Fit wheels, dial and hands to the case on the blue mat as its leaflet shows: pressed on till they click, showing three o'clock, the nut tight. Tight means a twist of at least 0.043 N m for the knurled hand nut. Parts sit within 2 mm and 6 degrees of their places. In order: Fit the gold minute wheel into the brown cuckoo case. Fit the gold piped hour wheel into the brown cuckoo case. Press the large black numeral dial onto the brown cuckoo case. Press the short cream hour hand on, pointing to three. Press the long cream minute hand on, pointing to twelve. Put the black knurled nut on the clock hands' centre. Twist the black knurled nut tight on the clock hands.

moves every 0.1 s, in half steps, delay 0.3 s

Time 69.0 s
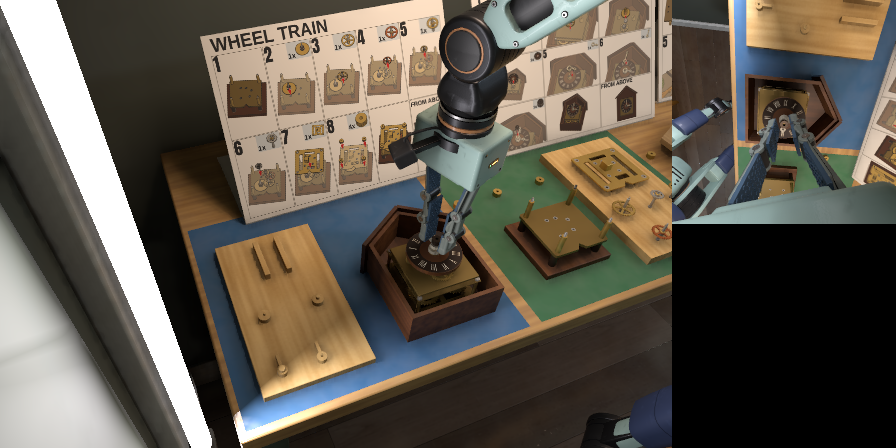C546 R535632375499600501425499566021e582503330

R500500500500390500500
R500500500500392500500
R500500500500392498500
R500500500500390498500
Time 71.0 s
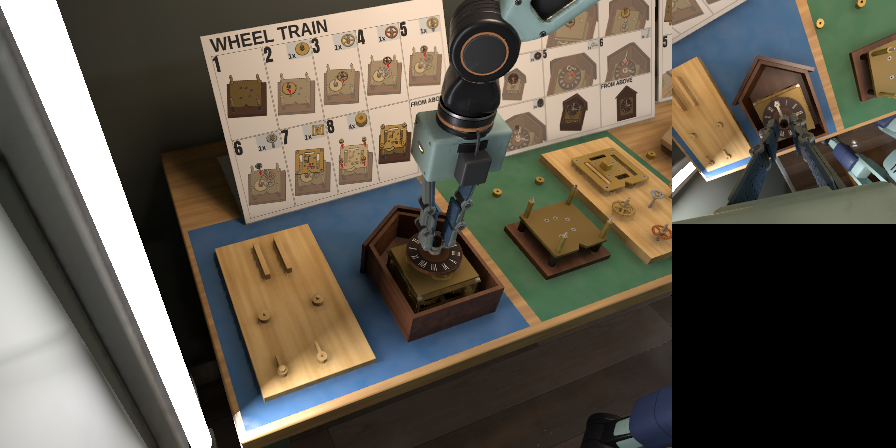C546 R534631375499600501594501533021e599504360

hold
R500500498500502500500
R500500498500524500500
R500500500498550500500
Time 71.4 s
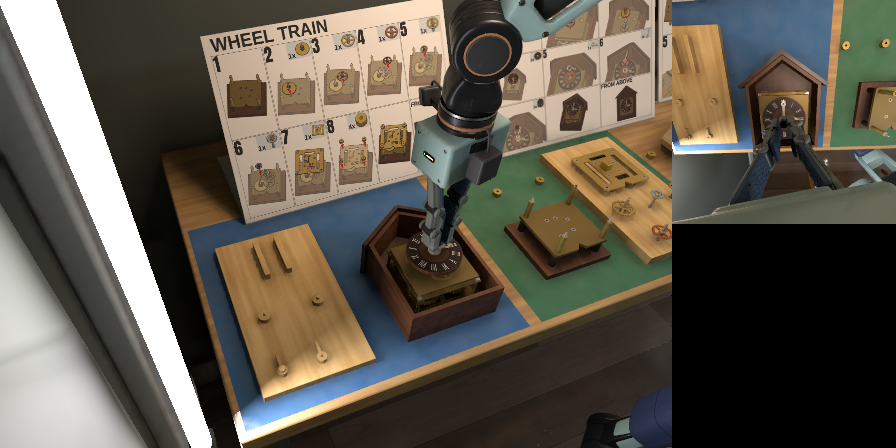C546 R534631375499600501582500558012e601505363

R500500498498574500500
R500500498500596500500
R500500498500604500500
R500500498500606500500
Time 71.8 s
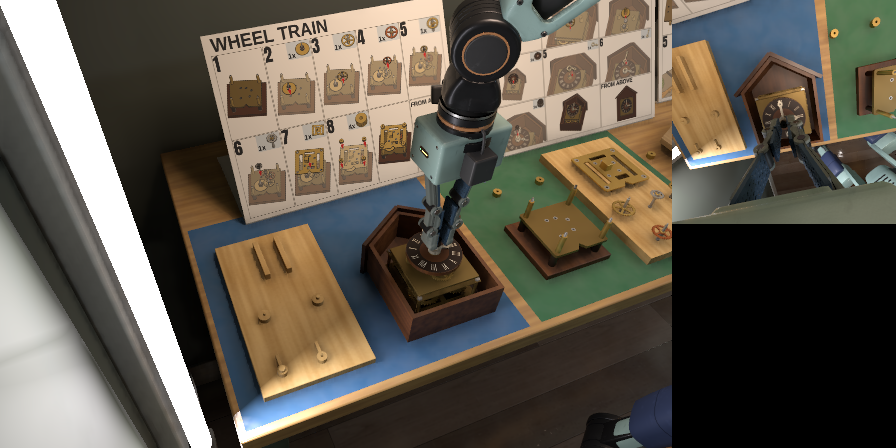C546 R534631375499600500594501534012e600504362

R500500498500606500500
R500500498500606500500
R500500498500606500500
R500500498500606500500
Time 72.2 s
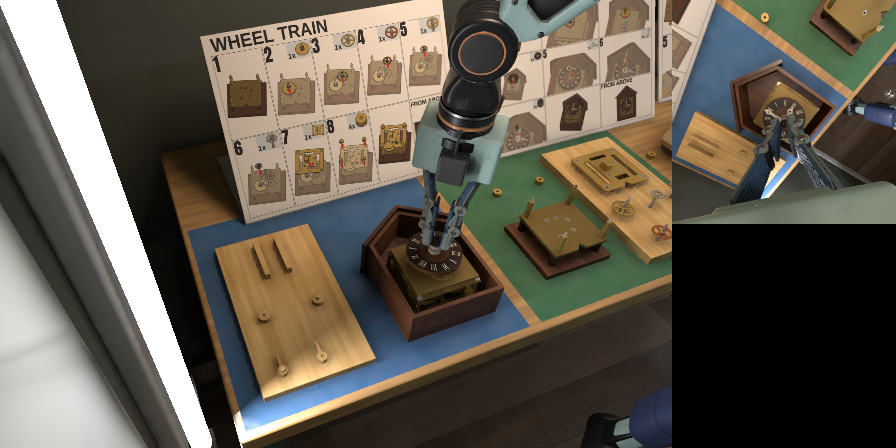C546 R534631375499600501590502457012e597502356

R500500498500606500500
R500500498500604500500
R500500498498606502500
R500500498498606502500
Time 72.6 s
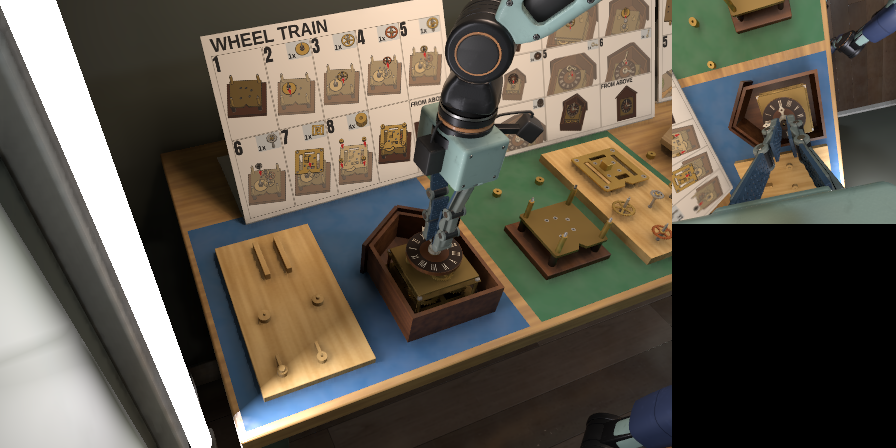C546 R534631375499600501531502405012e594501349

R500500498500606500500
R500500498500606500500
R500500498500606500500
R500500498500606500500
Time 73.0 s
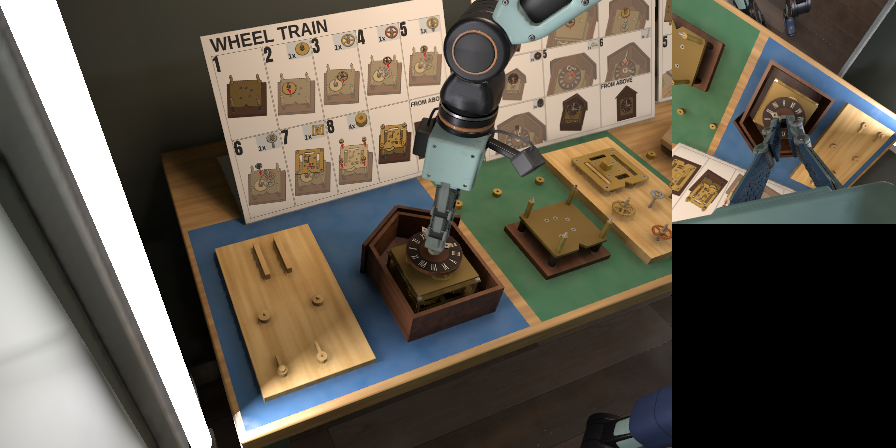C546 R534631375499600501452500412012e591501344

R500500498500606502500
R500500498500606502500
R500500498500606500500
R500500498500606500500
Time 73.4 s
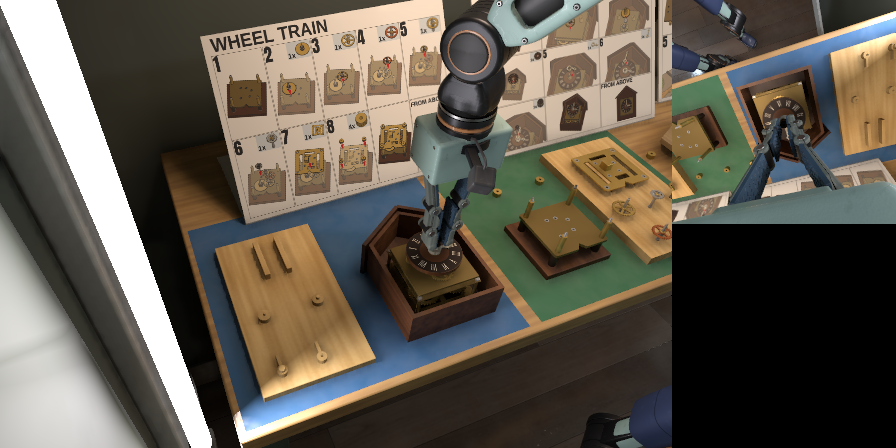C546 R534632375499600501403499474012e587501338

R500500498500604502500
R500500498500606502500
R500500498500596500500e490504481
R500500498500580500500
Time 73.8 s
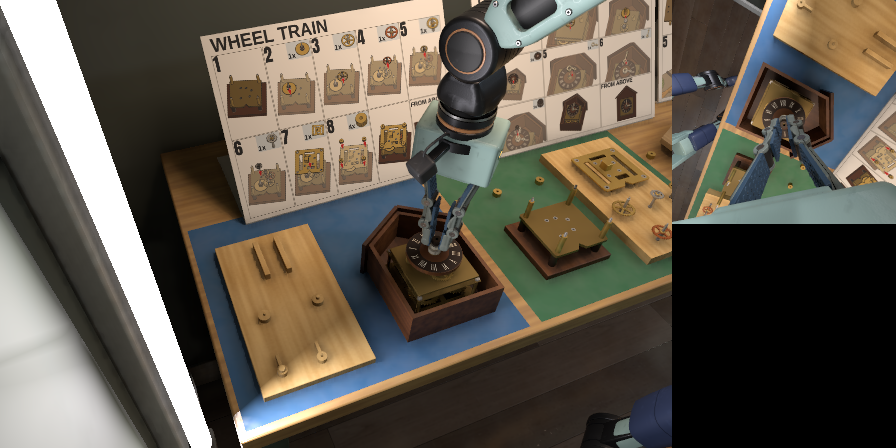C546 R534632375499600501414499552012e584502332

R502500500500564502500
R502500500500548500500
R502500500500534500500
R502500498500524500500
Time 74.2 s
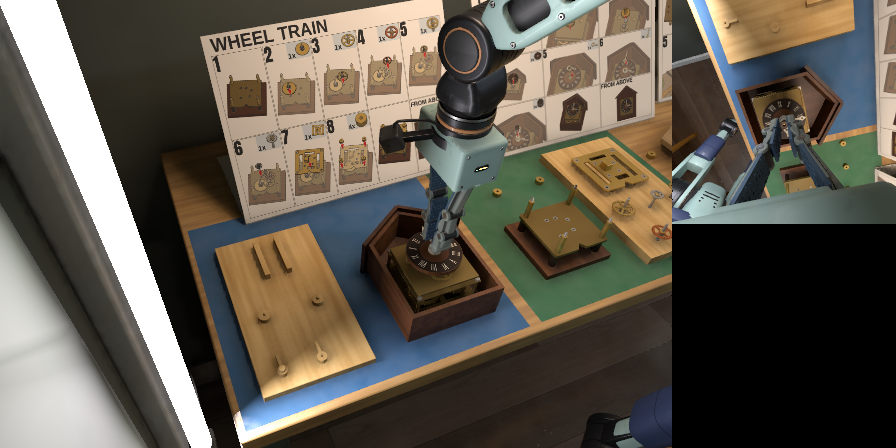C546 R534632375499600501466498594013e581503328

R502500498500516500500
R502500498500512500500
R502500500498508500500
R500500500498506498500
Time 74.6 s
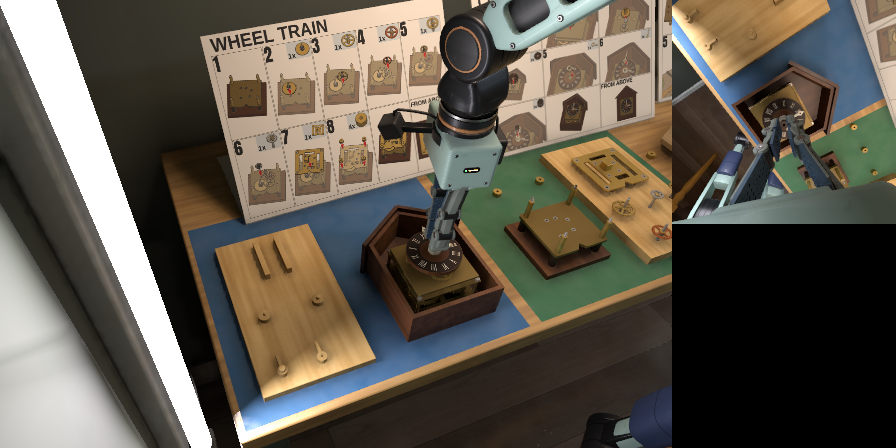C546 R534632375498600501489499599012e580503326

hold
hold
R502500498500500502514
R500500498500500502513
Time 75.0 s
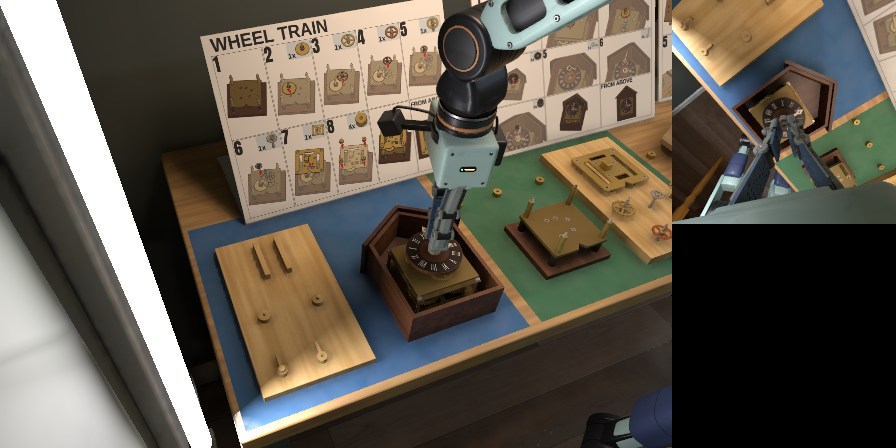C546 R534632375499600501495499600012e580504325

hold
hold
R500498502
R502480502
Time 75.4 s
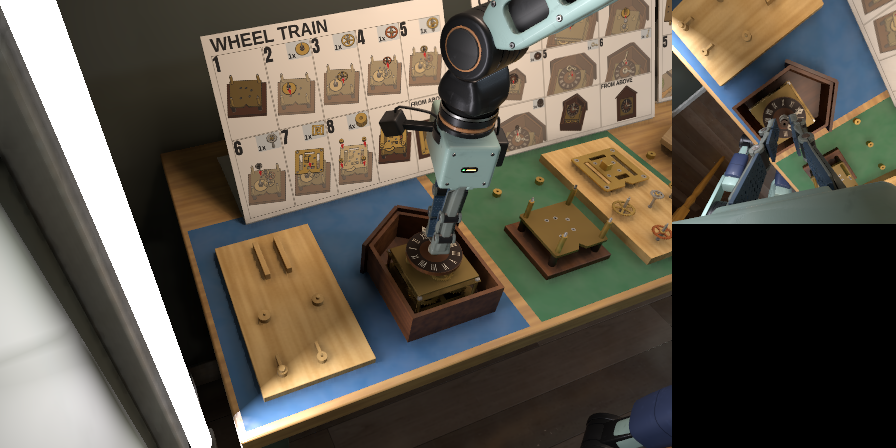C546 R534632374499600500495499600025e580504325

R500456500500500500520
R500430498
R500412500
R498404500
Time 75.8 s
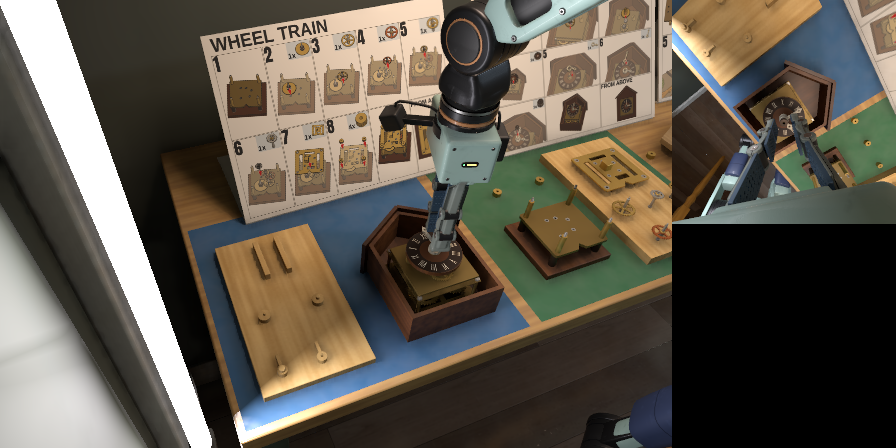C546 R534629375499600500495499600025e581503325

R498406502
R500426502500500498500
R500446500
R500470500
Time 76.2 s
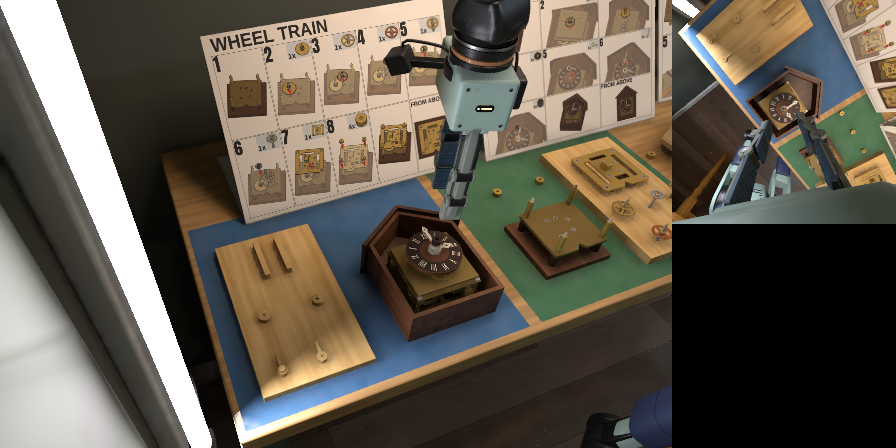C546 R534609374498600501495499600045e591497322

hold
hold
hold
hold
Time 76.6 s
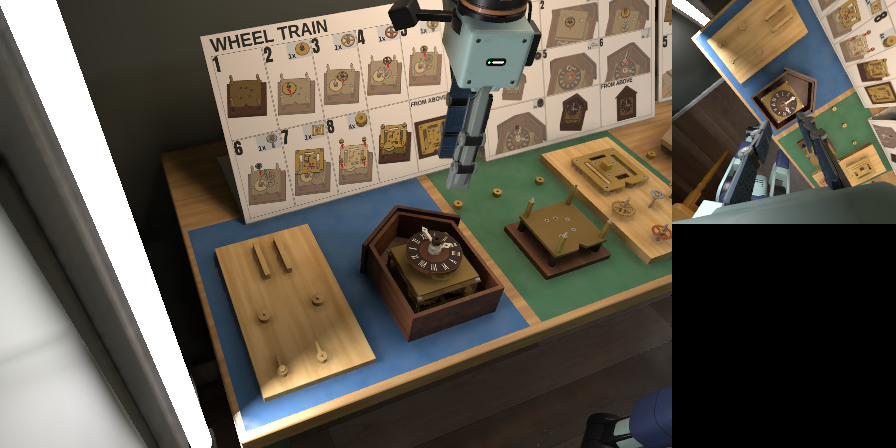C546 R535599375499600501495499600045e596494321

hold
hold
hold
hold
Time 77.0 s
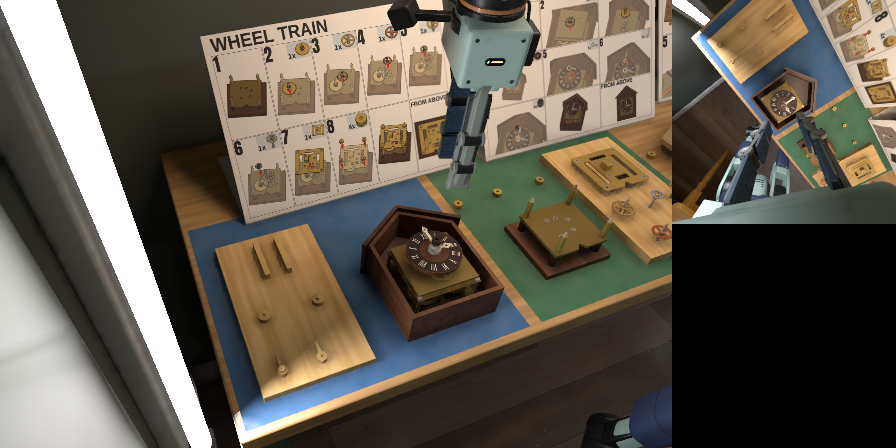C546 R535599375499600501495499600045e596494321

hold
hold
hold
hold
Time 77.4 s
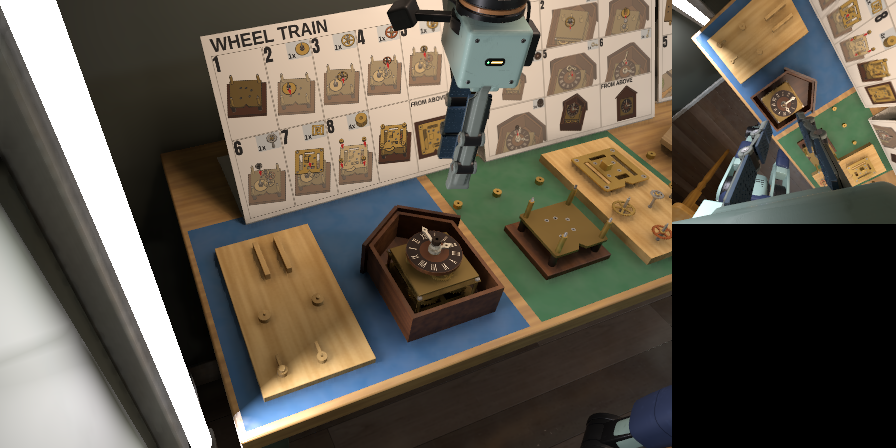C546 R534599375499600501495499600045e596494321

done
